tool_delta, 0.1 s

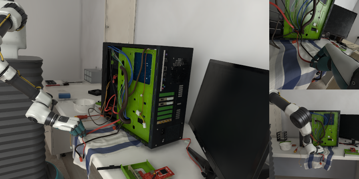R -219 425 881, 48 83 29, 87 -42 -25, 0, tips 15 40 126, 16 56 127, 6 44 74, -10 40 66, -21 39 60. Camera 1188, 1 21 98, 100 -6 0

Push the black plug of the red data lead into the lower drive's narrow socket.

R500500500t501513495i503485495m500500497r500500498l500500497
